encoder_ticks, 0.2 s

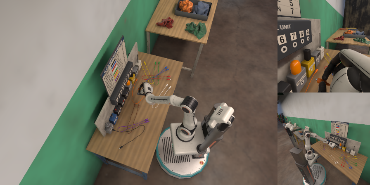R joints 39 3 131 -108 37 157, 457 -451 154, 50 -33 -80, -35 -92 16, 0, tips 26 51 155, 26 79 157, 9 64 89, -14 61 79, -31 60 72. Torso joints 466. Base. Camera 426 547 1819, 2 -50 -87, -100 5 -5
2487,2087,3537,819,2470,3836,0,26,51,155,26,79,157,9,64,89,-14,61,79,-31,60,72,466,0,0,2048

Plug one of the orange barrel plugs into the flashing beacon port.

2508,2206,3467,822,2477,3832,0,28,63,150,28,69,151,9,64,89,-15,61,80,-30,59,73,466,0,0,2048
